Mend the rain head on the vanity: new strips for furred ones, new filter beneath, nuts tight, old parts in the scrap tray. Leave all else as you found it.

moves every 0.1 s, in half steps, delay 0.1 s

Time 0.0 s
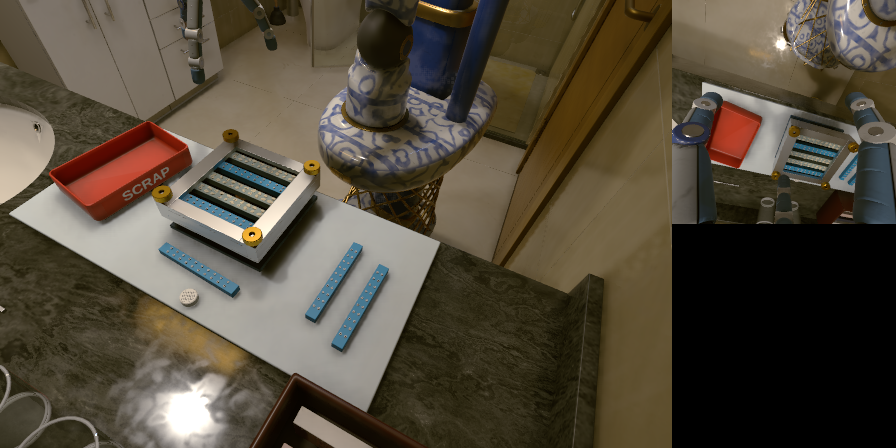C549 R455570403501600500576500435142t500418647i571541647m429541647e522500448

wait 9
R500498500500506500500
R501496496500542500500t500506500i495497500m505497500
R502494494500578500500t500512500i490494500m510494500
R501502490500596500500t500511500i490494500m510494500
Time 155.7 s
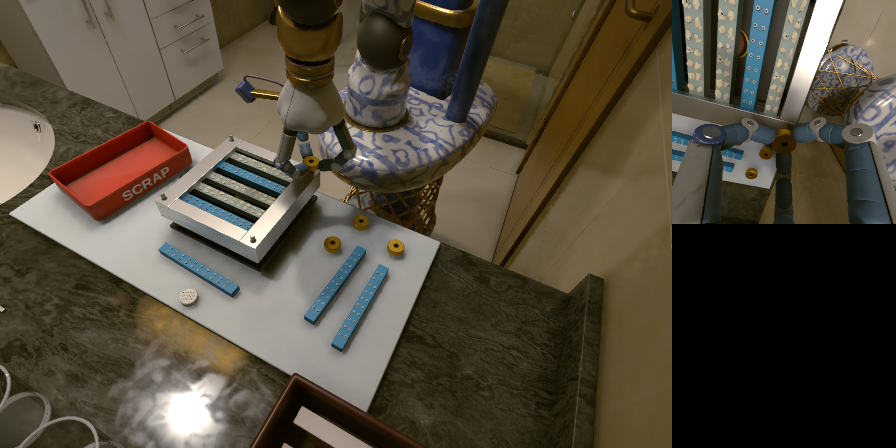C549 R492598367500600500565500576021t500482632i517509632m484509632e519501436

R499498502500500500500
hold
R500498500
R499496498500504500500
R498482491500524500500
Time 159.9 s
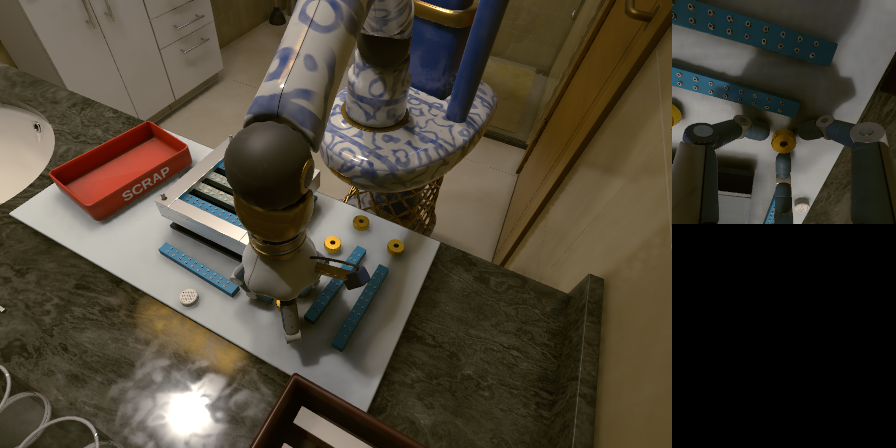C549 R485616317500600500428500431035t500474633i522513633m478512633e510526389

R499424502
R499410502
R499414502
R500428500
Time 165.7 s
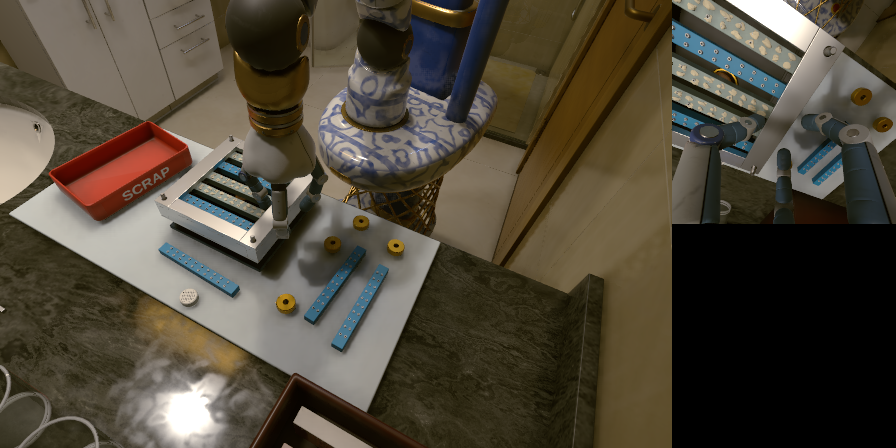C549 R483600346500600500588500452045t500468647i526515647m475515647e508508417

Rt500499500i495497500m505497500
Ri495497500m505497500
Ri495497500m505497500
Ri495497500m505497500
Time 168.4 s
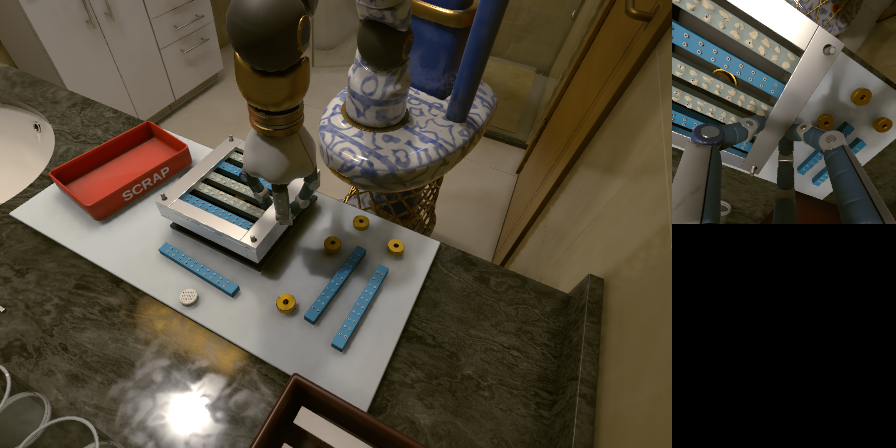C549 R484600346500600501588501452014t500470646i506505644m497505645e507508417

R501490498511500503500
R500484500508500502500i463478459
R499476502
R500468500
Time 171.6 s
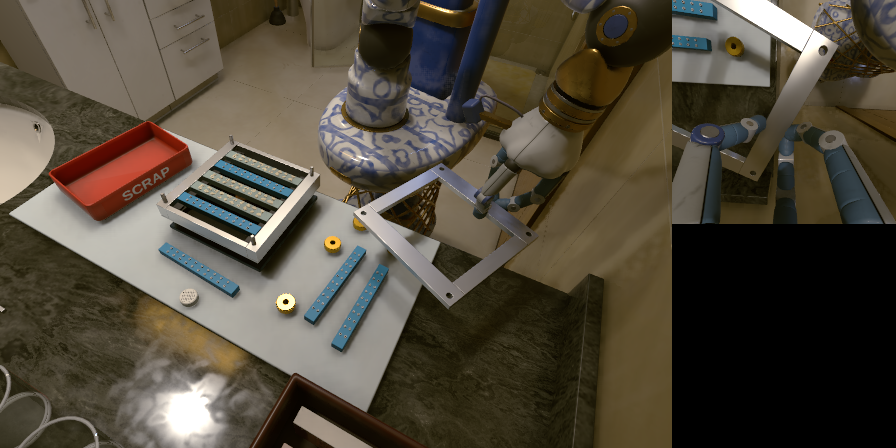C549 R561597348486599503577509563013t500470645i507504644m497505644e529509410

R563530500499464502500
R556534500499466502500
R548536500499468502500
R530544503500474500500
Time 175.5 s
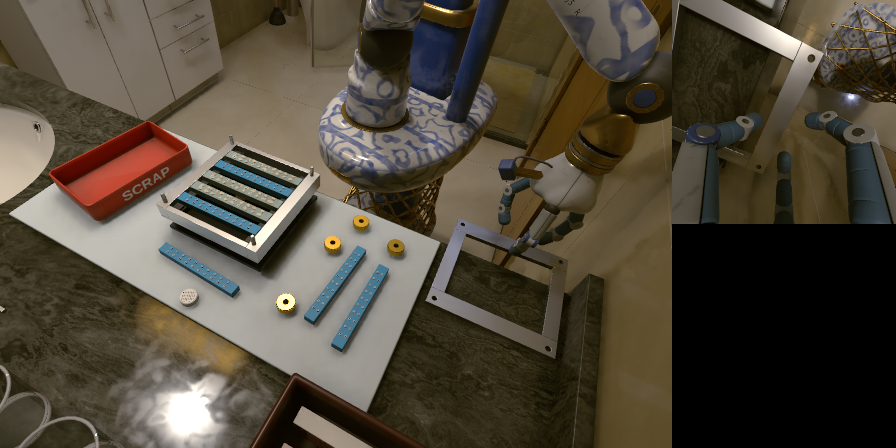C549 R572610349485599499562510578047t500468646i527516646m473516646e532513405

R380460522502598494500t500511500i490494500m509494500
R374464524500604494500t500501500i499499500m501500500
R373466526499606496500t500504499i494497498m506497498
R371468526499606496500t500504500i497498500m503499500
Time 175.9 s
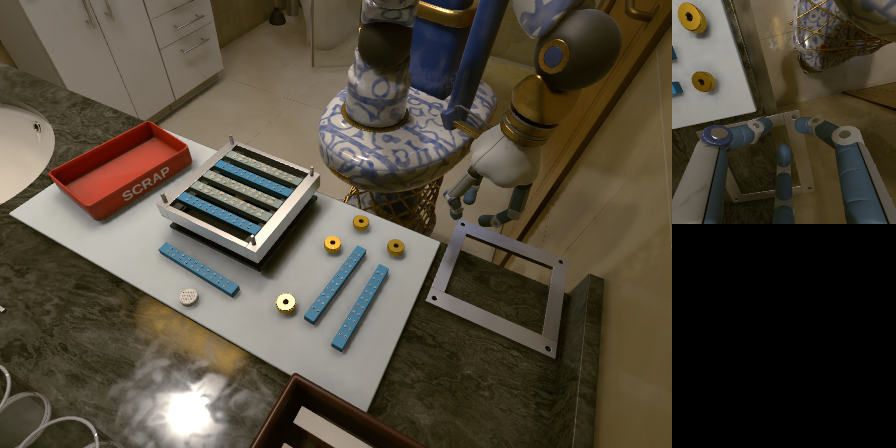C549 R547603354493599507599506515032t500475646i520511646m479512646e525505419

R371468526497606497500t500504501
R371468526496606499500t500503501m502499501
R372468528498606499500t500502499i497499499m502499499
R372470528498606499500t500506498i492496497m507496498
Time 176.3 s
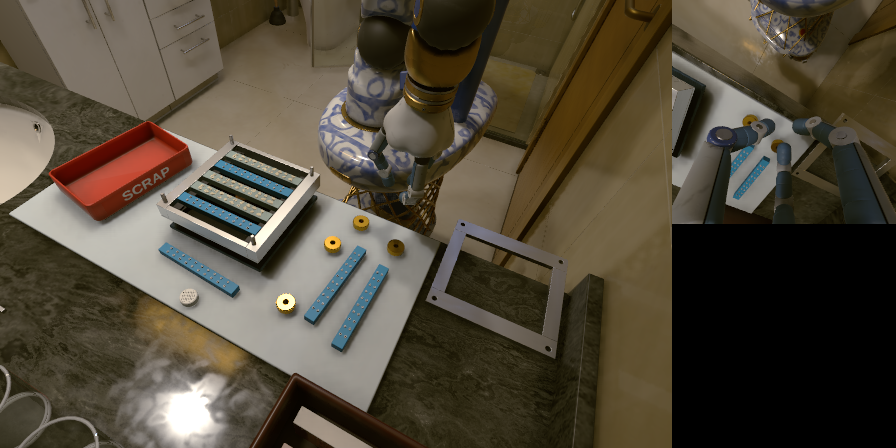C549 R520596360501600507580503440024t500481647i517510646m482510646e522502431

R372474528497604503500t500501500i499500500m500499500
R373480526497604503500t500503499i497498499m503498499
R375492527497602503500t500497501i504502502m498501502
R379502526496598505500
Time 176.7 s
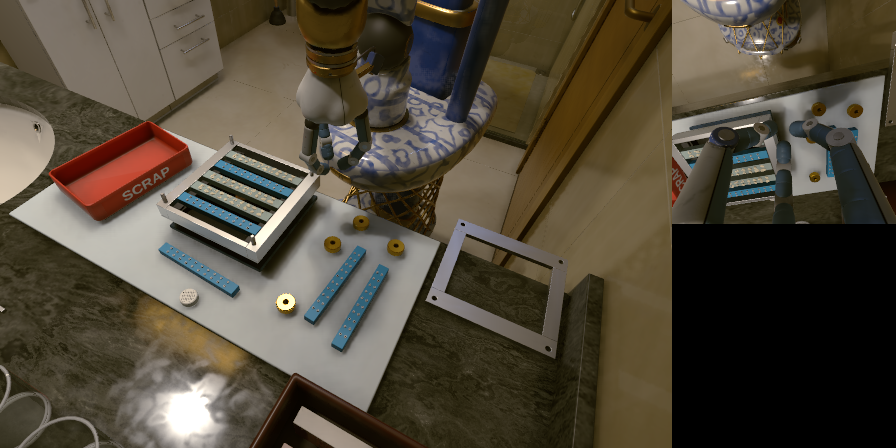C549 R493592366504600502516502401017t500483646i514508645m485508645e519501435

R395512523498586506500m498501501
R413518518501574504500
R436522512501556504500
R457520510499540504500
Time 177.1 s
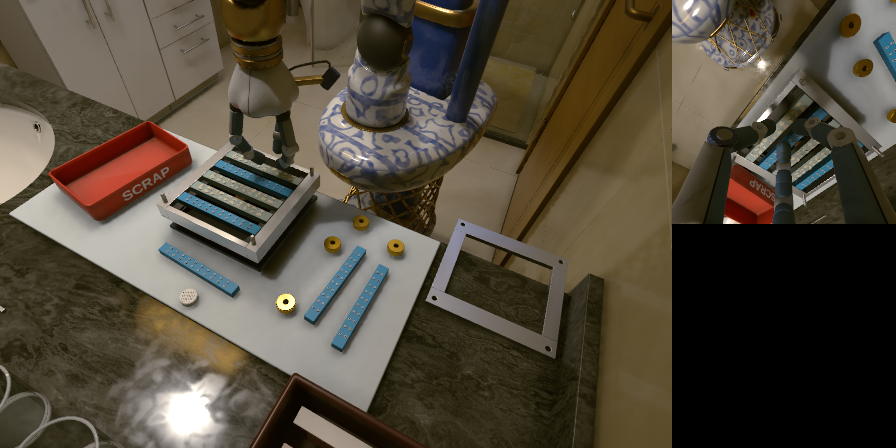C549 R475595370502600500465501406022t500481646i517509647m483509646e516502433

R479512506499520504500
R493504502499506502500
hold
hold
R504504499
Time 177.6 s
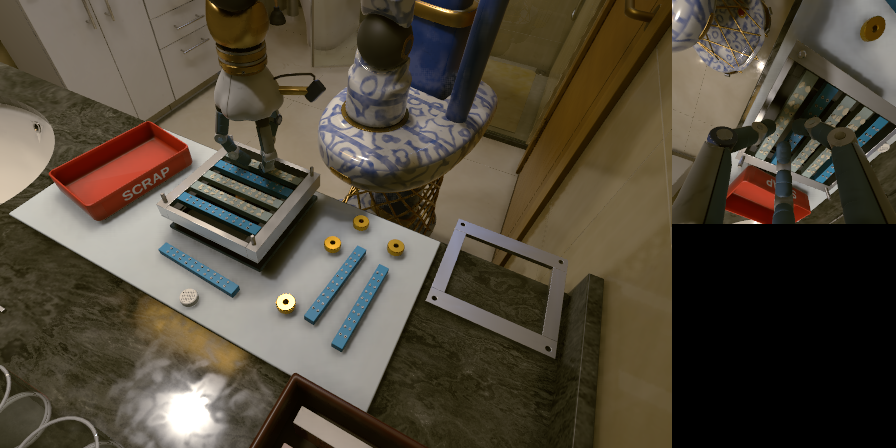C549 R471597371501600500453500412023t500481646i517510647m483509646e514502432

R507508498501500502500
R504512499
R502514499500500500500
R500516500
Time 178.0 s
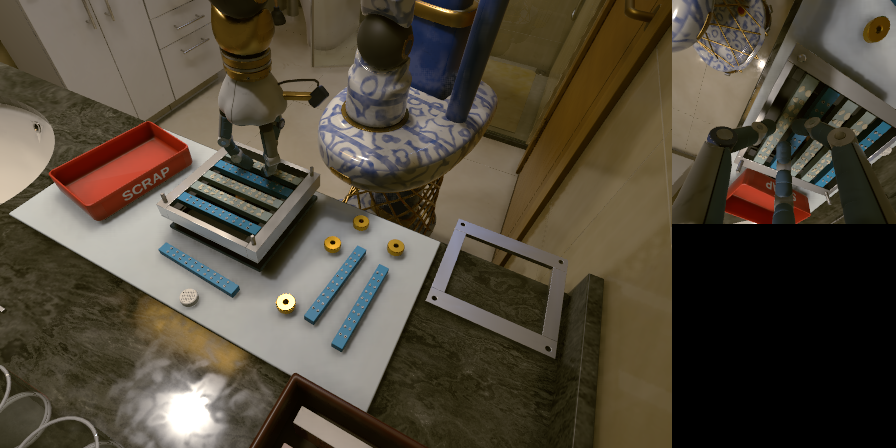C549 R472599370500600500453500412023t500481646i517510647m483509646e514502432

R500514500
R500514500
R500516500
hold
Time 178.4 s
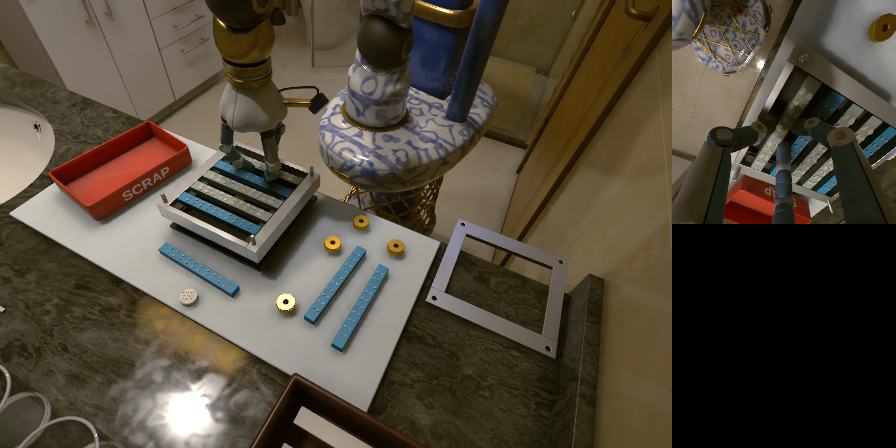C549 R472601370500600500453500412022t500481646i516509646m484509646e513503431

Ri501502501
Rm499501501
Rm499502502
Ri499501501m501501501
Ri497499501m503499501
hold
Ri496499501m504499501
Ri495499500m505498500
Ri495498500
Ri499501499m506498499
Rm506498499
hold
Ri499501500m506497499
Ri500501500
Rm506497499
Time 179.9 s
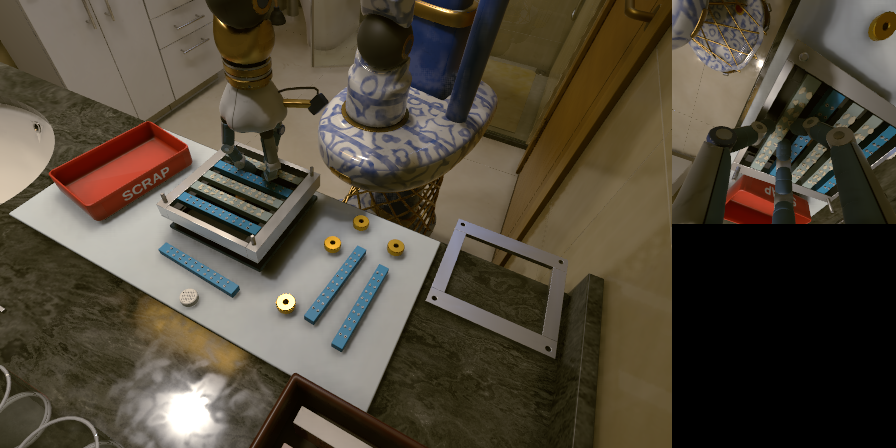C549 R472601370499600500453499412020t500480646i516508646m486507648e513503431

Rm506497499
Ri500502501m507497499
Rm507496499
Rm507496499
Rm508495498
Rm509495498
Rt500502499i497500499m507496496
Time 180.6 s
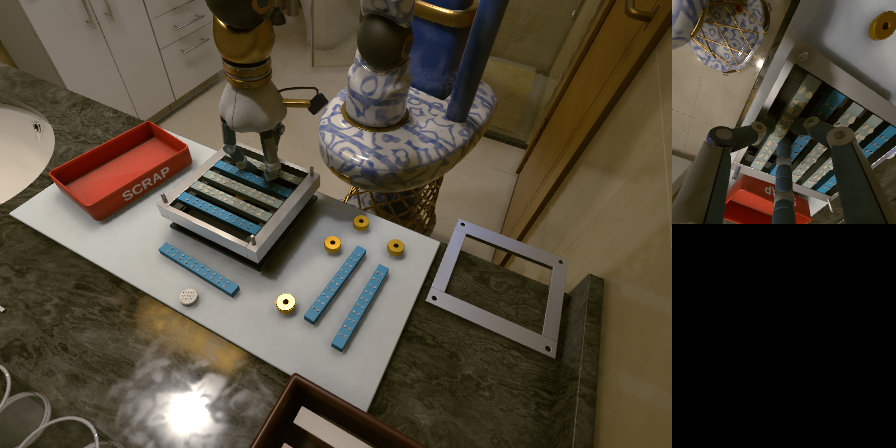C549 R472601370499600500453499412019t500480647i517508646m488507649e513503431

Rt500506498i493498497m511493493
Rt500507497i491497496m513492492
Rt500507497
hold
hold
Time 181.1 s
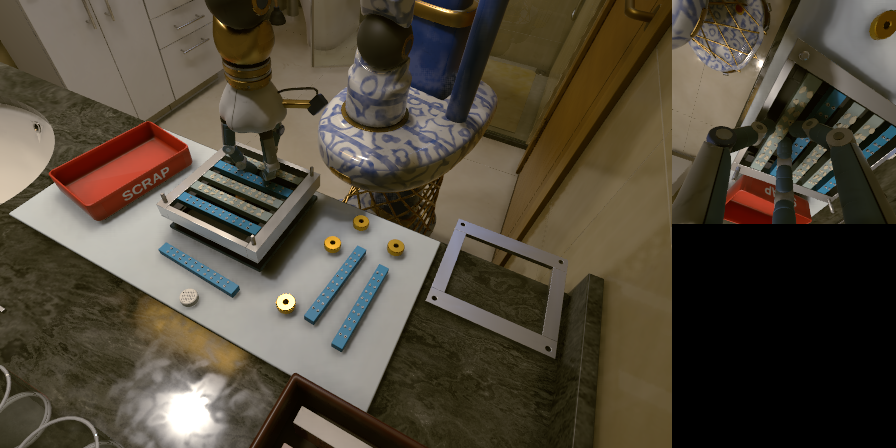C549 R472601370499600500453499412015t500481646i512508644m489507647e513503431

hold
R502508499
R502504499
R504494501
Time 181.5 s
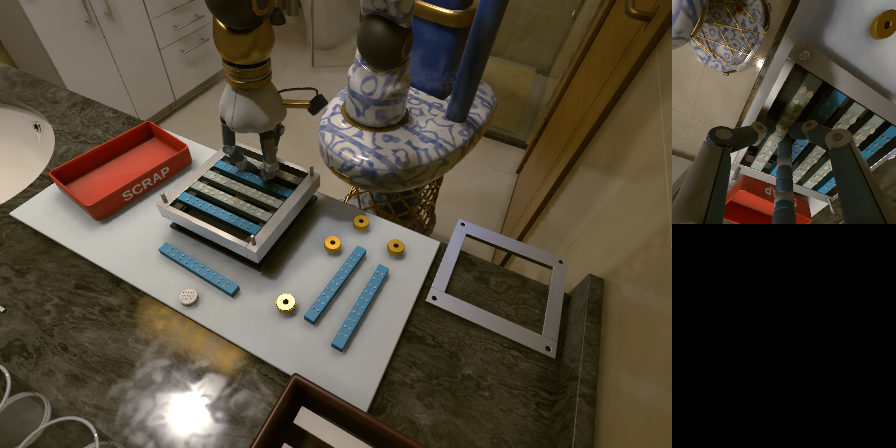C549 R472601370499600500452499412015t500480646i511508644m489507647e513503431

R504484501
R502476501
R500474500t500504499i500499500m504494497
R500484500t500501500i498500500m504497498
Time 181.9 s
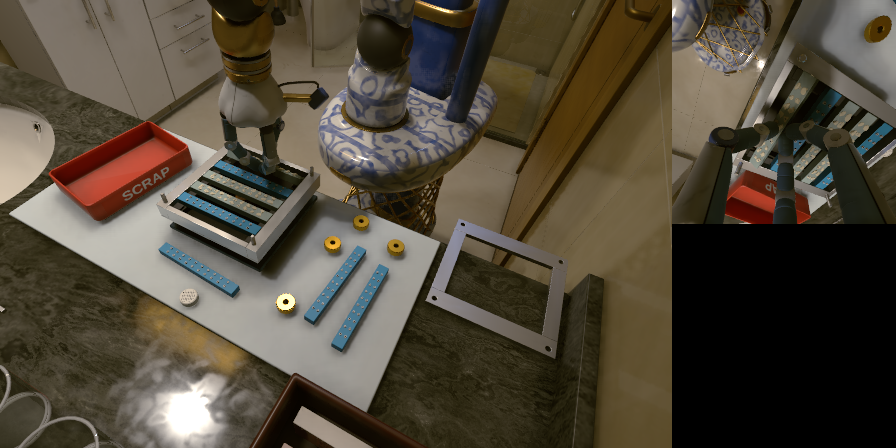C549 R472598370500600500453500412004t500486644i510505643m497503644e514502432

Rt500501500i497499499m504498498
Rt500500502i501501503m499501503
Ri500501503
Rt500501502i499500502
Rt500499501i502501501m492505501
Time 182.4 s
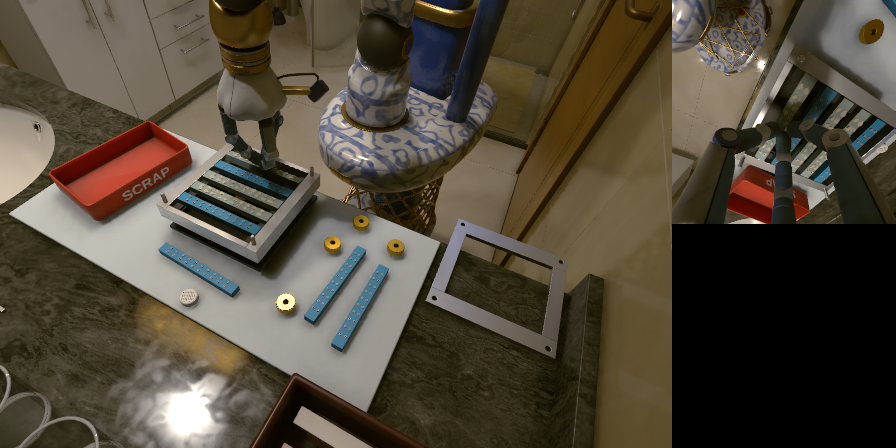C549 R472596370500600500453500412005t500486646i511506646m496502646e514502432

Rt500495500i506503500m487508500
hold
Rt500496500
hold
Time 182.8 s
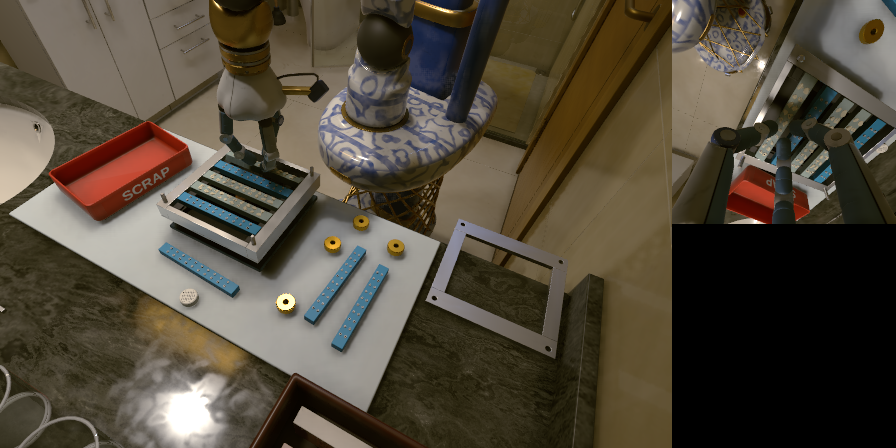C549 R472596370500600500453500412018t500482646i515508647m486508646e514502432

Ri501501500
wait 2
R500498500
R499496502
R499496502
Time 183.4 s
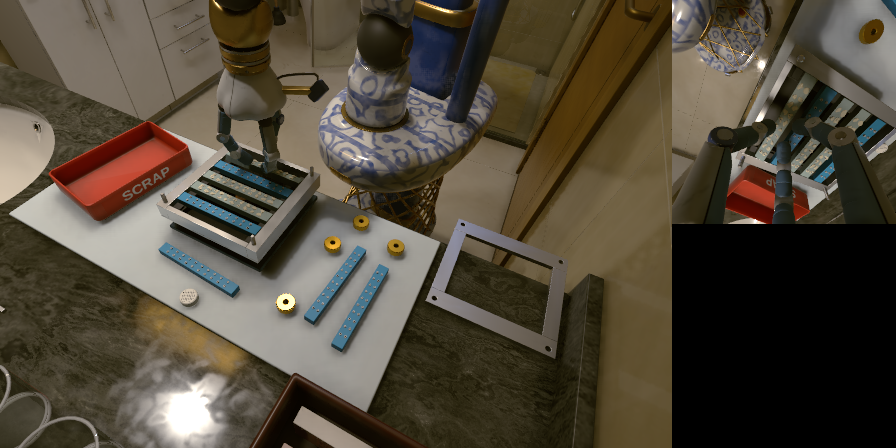C549 R472596370500600500453500412023t500481647i517510647m483510647e514502432

hold
hold
R501504498
R501508498500502500500
R500514500
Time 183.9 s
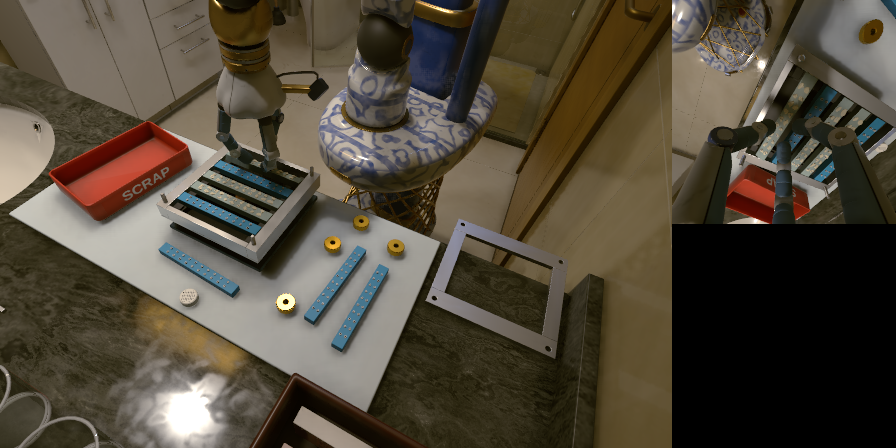C549 R472596370500600500453500412023t500481647i517510647m483510647e514502432

R500516500
R500518500
R500520500
R500520500
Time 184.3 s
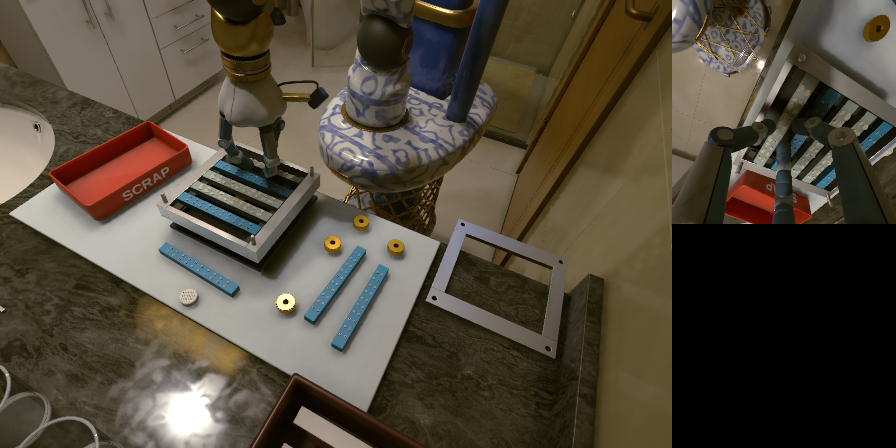C549 R472600370500600500452500412023t500481647i517510647m483510647e513503431

R500518500
hold
R498514499501500498500
hold
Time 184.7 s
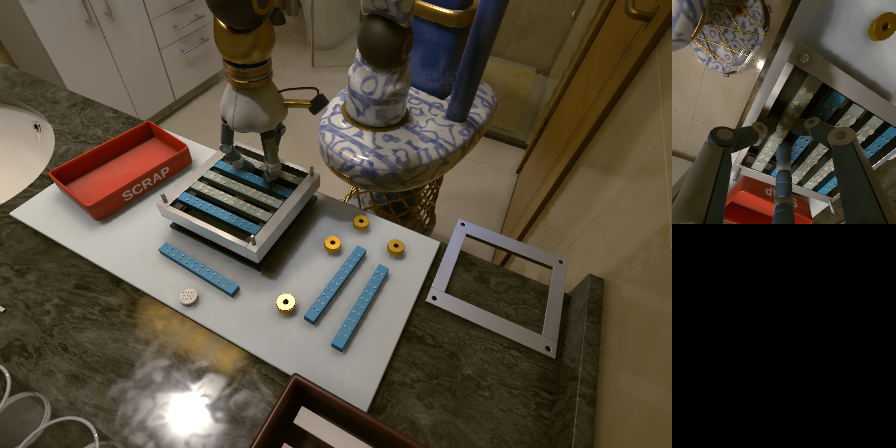C549 R472601370500600500452500412021t500481646i516508646m484509646e513503431

Ri501502502
Rm499501502
Rm500501502
Ri501502501m503499501
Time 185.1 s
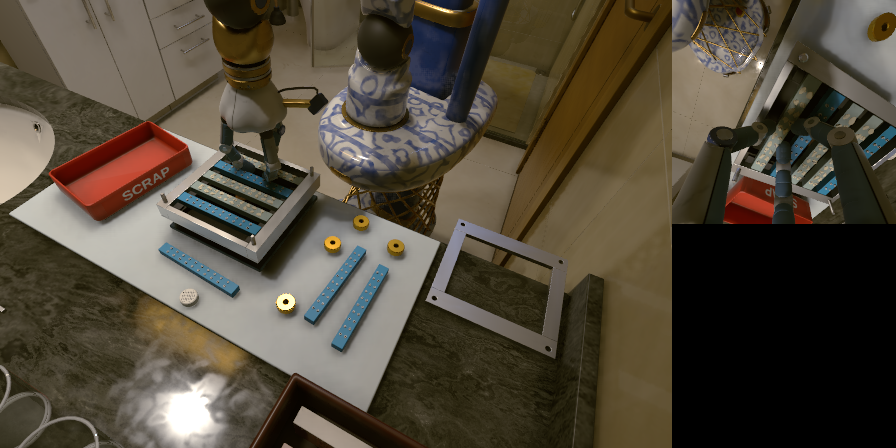C549 R472601370500600499452500412021t500481646i517508646m484508646e513503430

R500514500m504499500
Rm504498500
Rm504498500
Rm505498500
hold
Rm505498500
Rm506497499
hold
Rm506497499
hold
hold
Rm507497499
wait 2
Rm507496499
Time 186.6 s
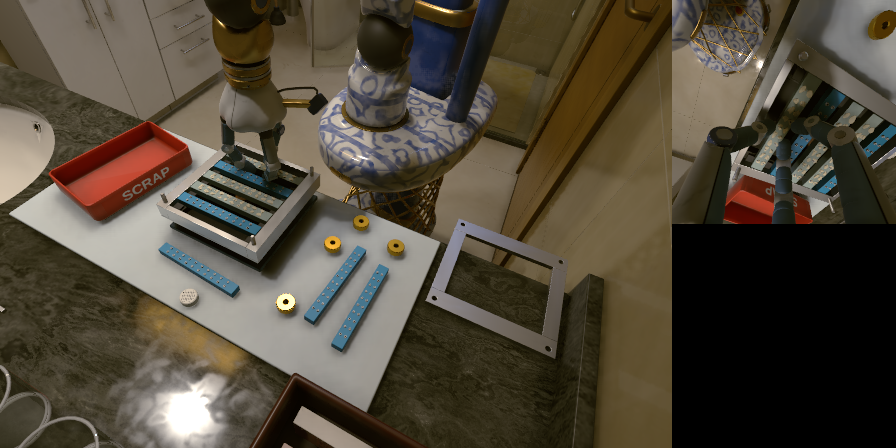C549 R472601370500600500452499412020t500480647i517508646m486508648e513503431

Rm508496498
hold
Rm509495498
hold
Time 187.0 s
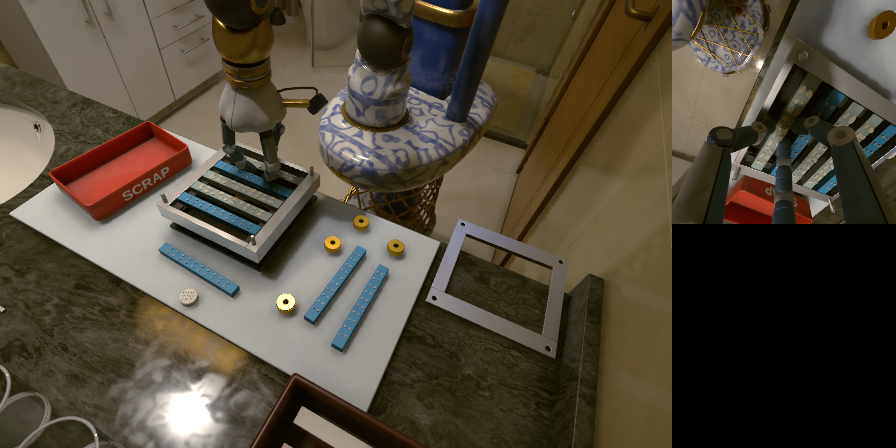C549 R472601370500600499452499412020t500480647i517508646m487507649e513503431

hold
Rt500502499i497501499m507496496
Rt500506498i493499498m512493494
Rt500509496i489497495m515491491
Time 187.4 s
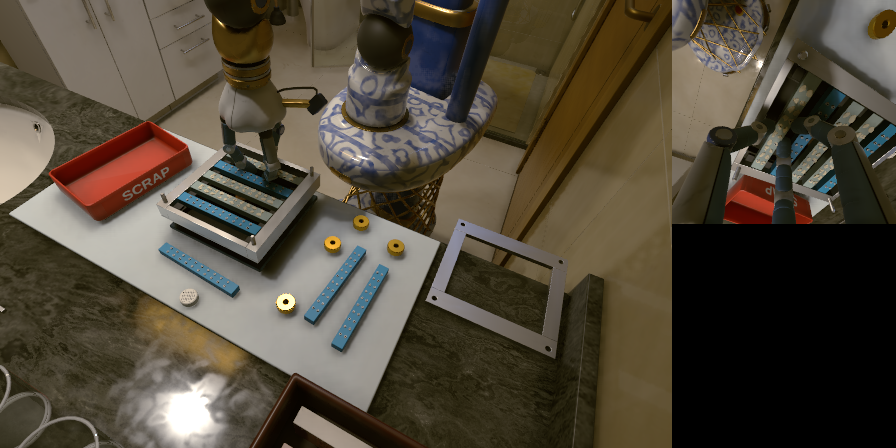C549 R472601370500600499452499412019t500480647i517507646m488507649e513503431

hold
hold
Rt500508497i495496498
hold
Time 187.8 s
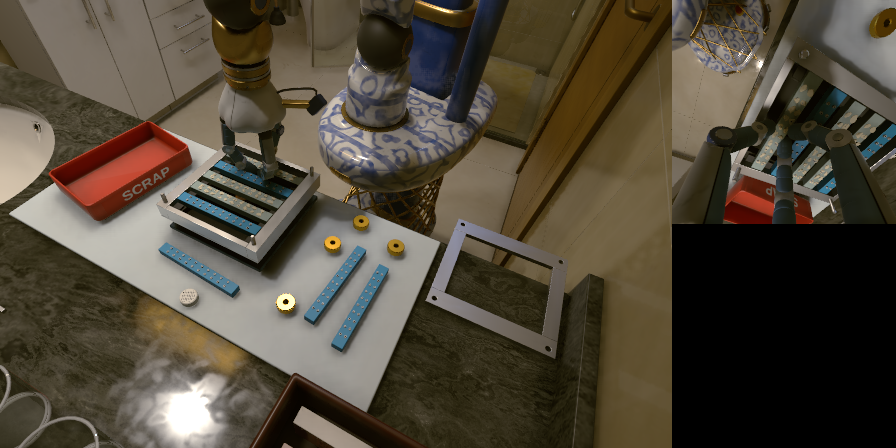C549 R472601370500600500452499413014t500481646i510507643m489507648e513503430

hold
R504510499
R504506499
R504496499
R504484499
R502476501
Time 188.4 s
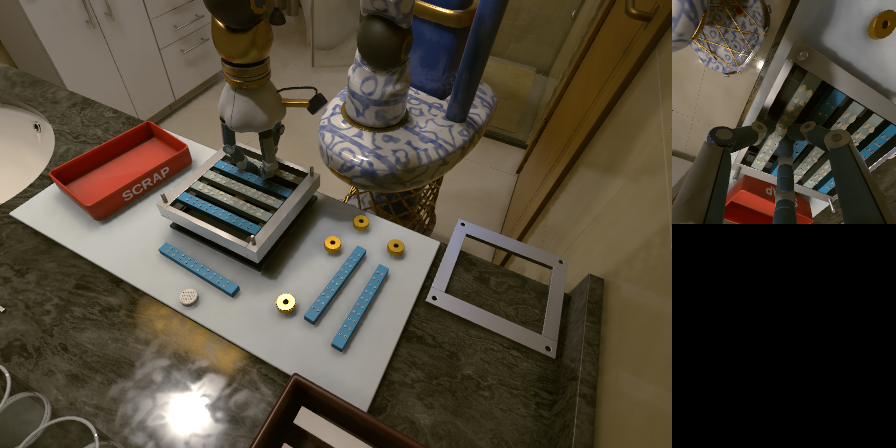C549 R472600370500600500452500412011t500480647i509507643m494507646e513503431

R502472501
R502482501
Rm507492495
hold
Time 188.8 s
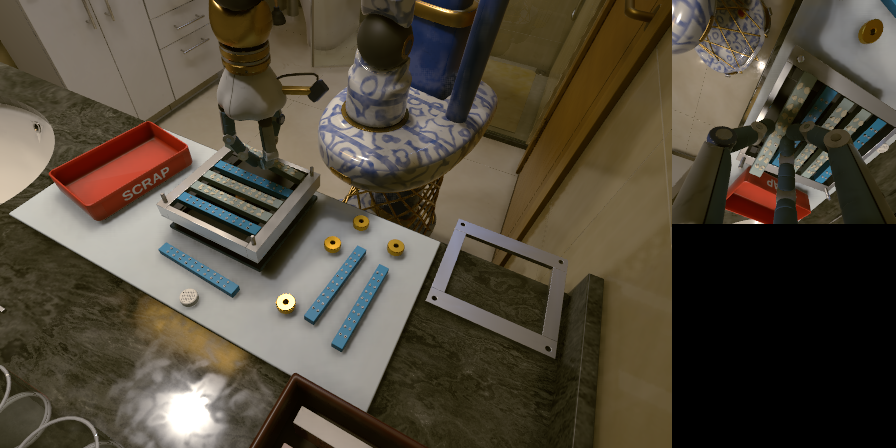C549 R472596370500600500452500412011t500480647i509507643m495507646e514502432

hold
R490474499500490500500
R475454501500476500500
R434462505500452500500m506491495
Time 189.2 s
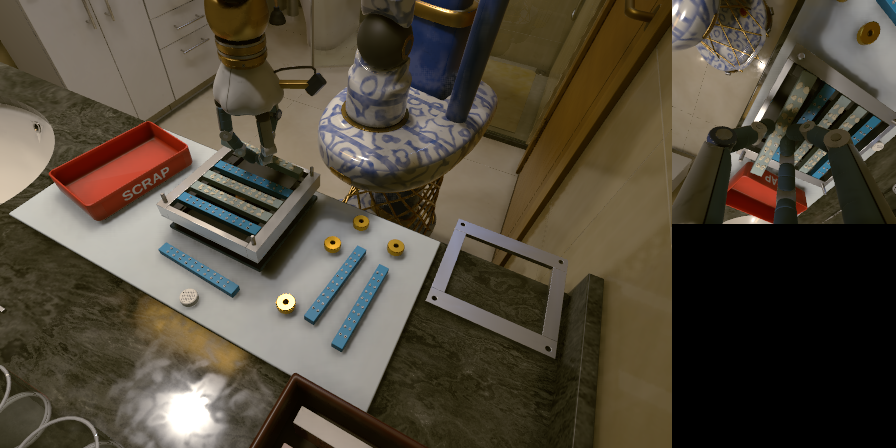C549 R471593370500600500457500410011t500480647i509506643m495507646e514502433

R393484507500428500500
R370498509499416502500
R366502510499412502500
R369512511501412502500
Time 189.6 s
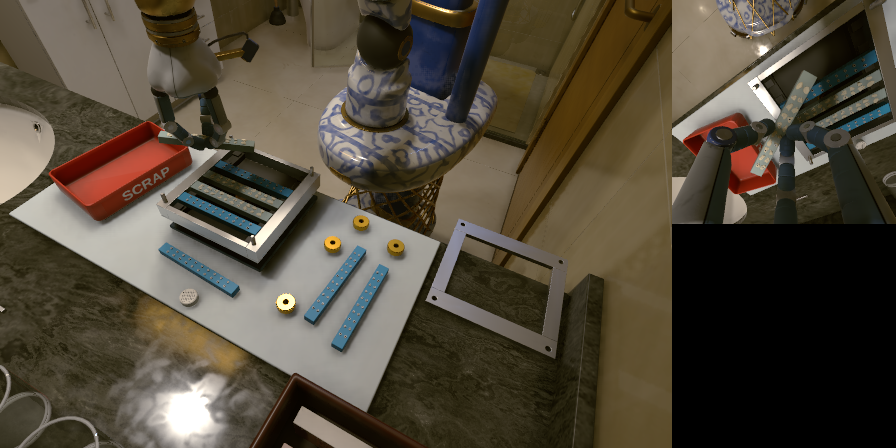C549 R445589372501600500515500401011t500480647i509506643m495507646e502506426

R376524509501414502500
R393536507499424504500
R414542508499436504500i497498498m505490495
R440538505499450502500
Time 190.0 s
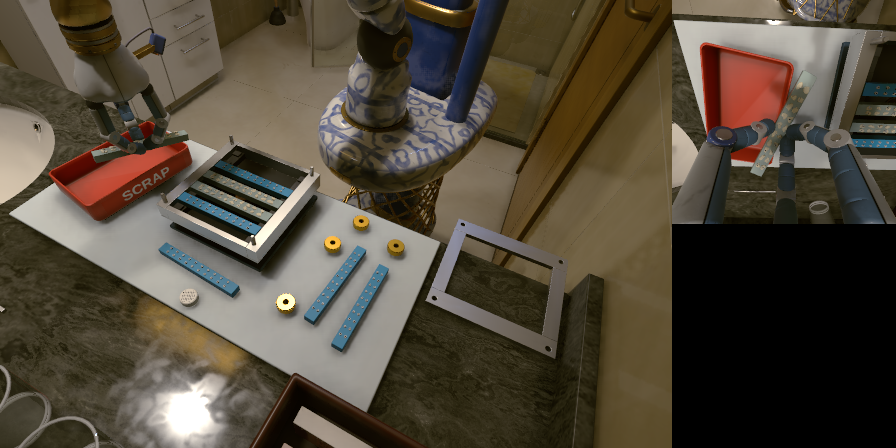C549 R424595374501600500561500421011t500480647i509506643m495507646e489513422

R460530502499464502500
R479518500499482502500
R494506500499494502500
hold
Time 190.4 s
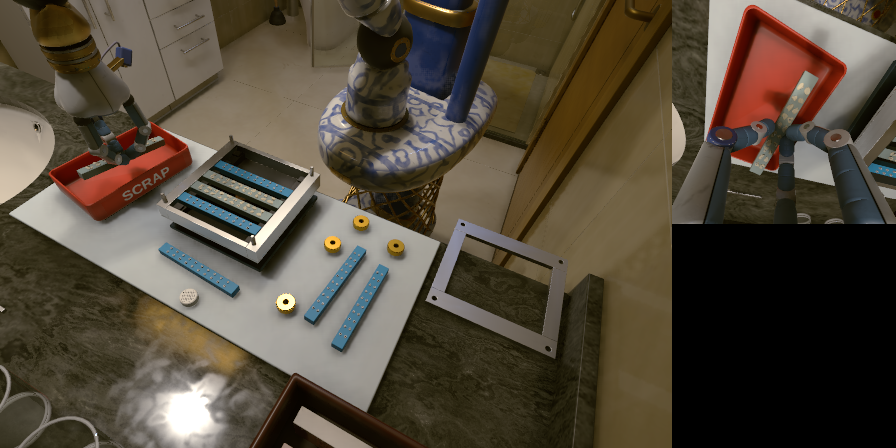C549 R417600374501600500577500436011t500480647i509507643m495507646e481519420

hold
R500516500
R502534501e501504490
R502544501
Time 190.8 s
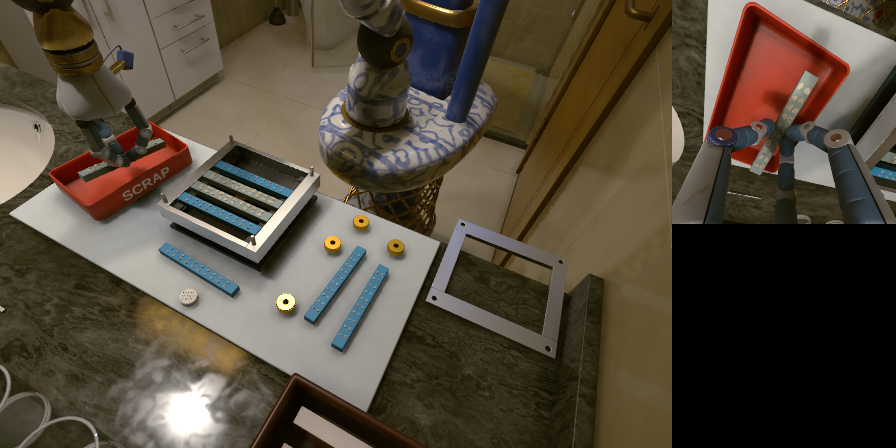C549 R417602374500600500577500437011t500480647i509507643m495507646e481519420

R504544501t500510496i499498499m505490496
R501538502
R502528501
R502516501
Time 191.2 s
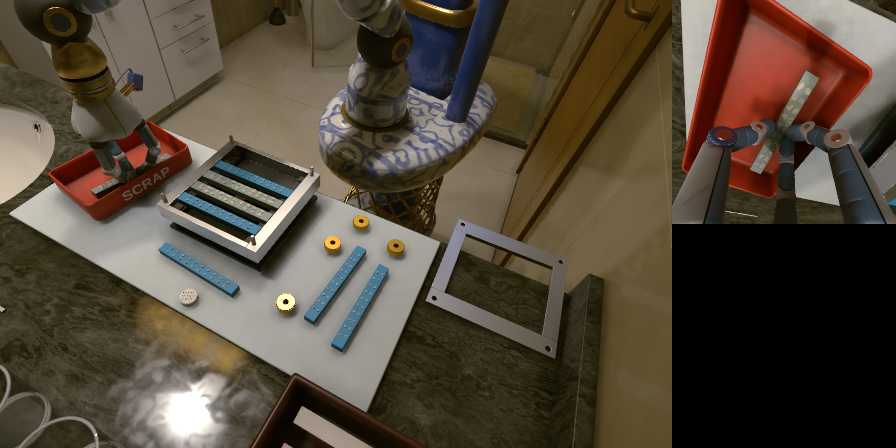C549 R417611375500600500577500436011t500480647i509507643m495507646e480520418

hold
hold
R500502500t500505498i500499500m503495498
Rt500499500i500500501m501500500
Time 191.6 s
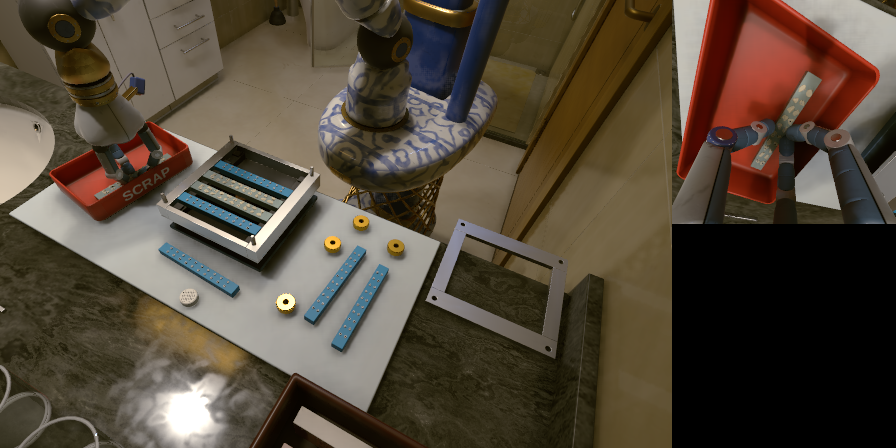C549 R417612375500600500577500437011t500480647i509507643m495507647e479520418

Ri501500500m499500500
Rt500498500i502501500m498500500
Rt500498500i503502500m498500500
Rt500498500i504502501m497501500
Rt500495500i510505503m490504500
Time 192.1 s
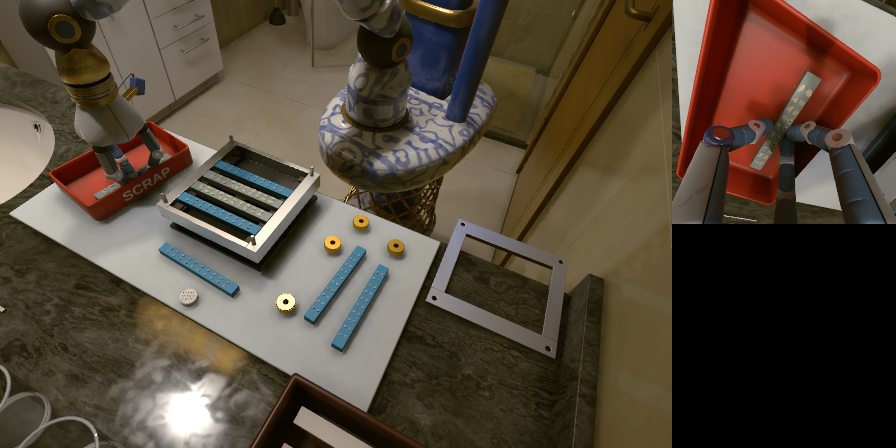C549 R417612375500600500577500436016t500476647i510507643m493508647e479520418

Rt500497500i513507504m487505500
Rt500499500i514507504m489503500
Rt500503500i511506503
Ri504502501
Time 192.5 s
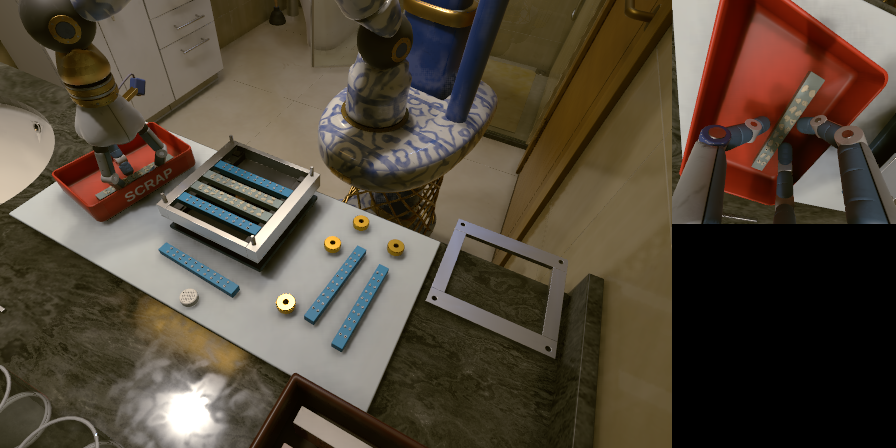C549 R417612375500600500577500436036t500474647i525514647m480512647e479520418

R500498500i499499500
R500494500i497498500
R500488500i496498500
R500480500i496498500
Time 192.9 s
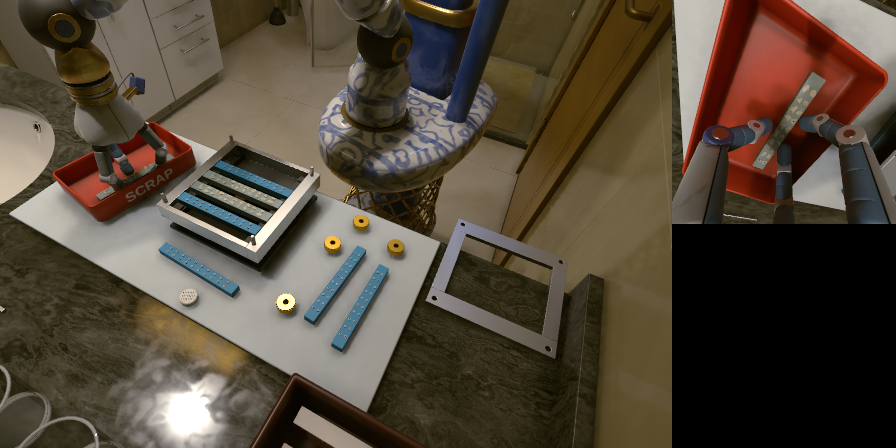C549 R417611375500600500577500436034t500476647i523514647m480512647e480520418

R500470500
R500472500
hold
R500496500
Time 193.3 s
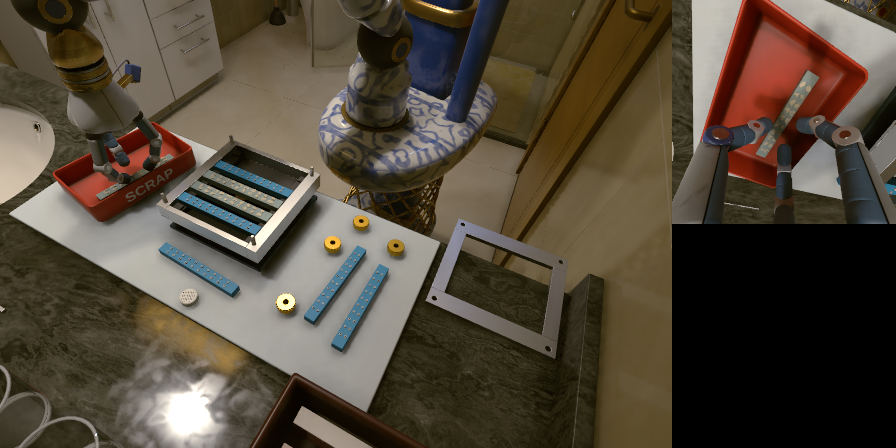C549 R417606375500600500577500436032t500476647i521512647m480512647e481519419

hold
hold
R506478500500512500500t500503499i497498499m503498499
R522456496498526499500t500506498i493496497m507496497
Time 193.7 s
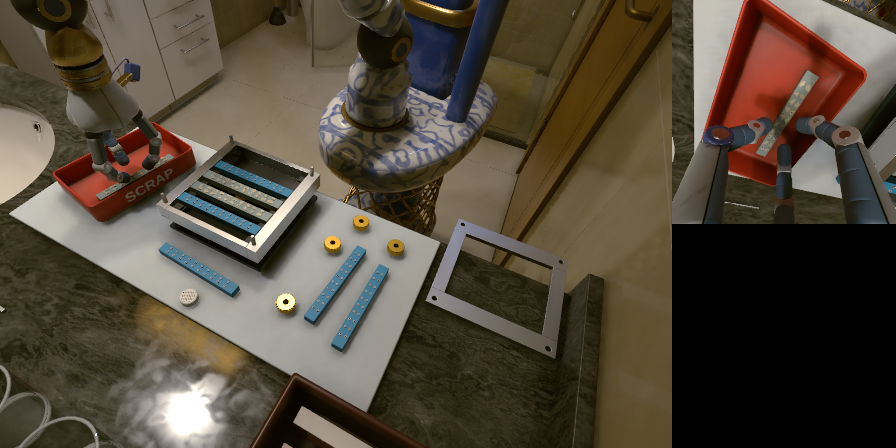C549 R418605374500600500575500434031t500477647i520512647m480512647e482518419

R559452491496550499500t500502499i498498499m502499499
R593462482497572497500t500504499i495497498m504497498
R613472478495584496500t500499501i502501501m498501501
R622482476495588496500
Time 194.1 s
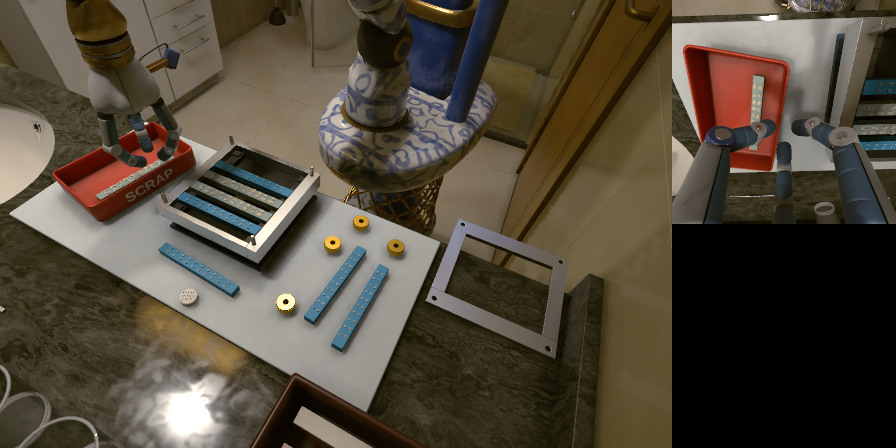C549 R432597372500600497544498410021t500481646i515509645m484509645e491512421

R621492478495588496500t500498501
R617498479495584496500
R601500483494574498500
R586500486496562499500m500500501
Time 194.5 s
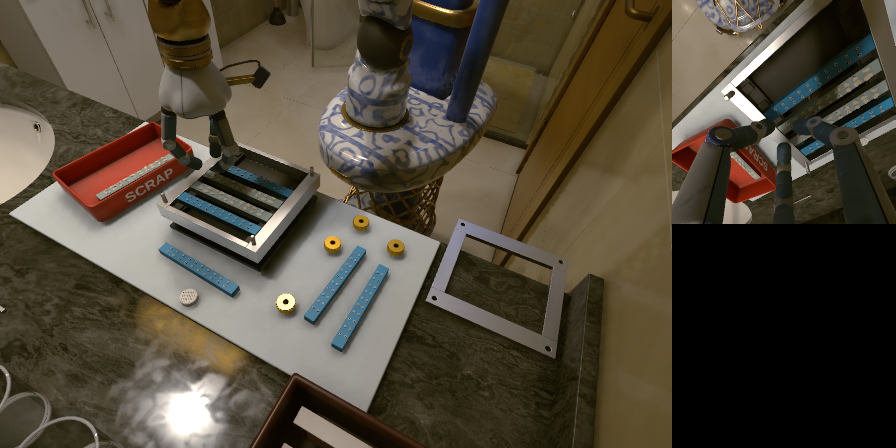C549 R459595367497600493477493403025t500479647i518510646m482510646e510504428

R564502488497546497500
R545502491499534498500
R522502496498518499500
R507500498500506500500
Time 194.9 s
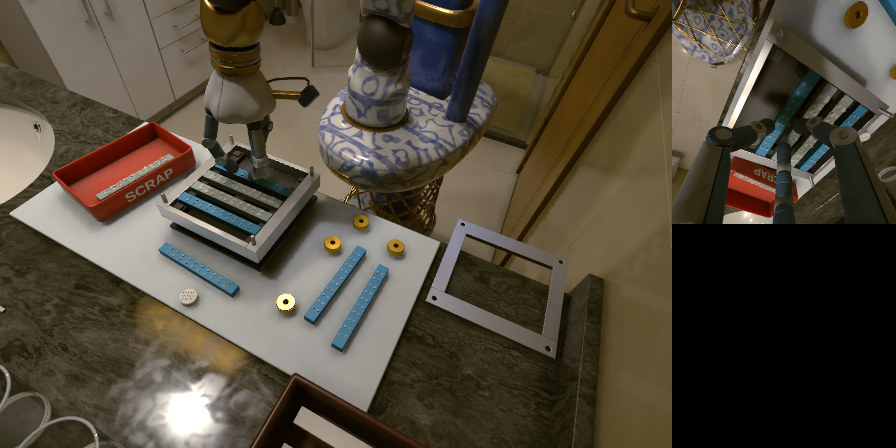C549 R469596365496600493453492412026t500479647i518510646m482511647e514502431

R500500500
hold
hold
R500504500
R501508498
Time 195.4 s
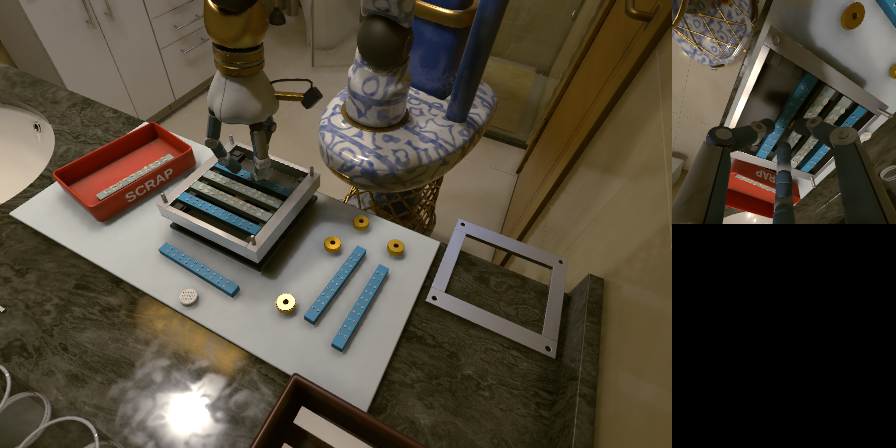C549 R469596365496600493453492412026t500479647i518510646m482511647e514502431

R501512498
R500514500
R500516500
R500516500
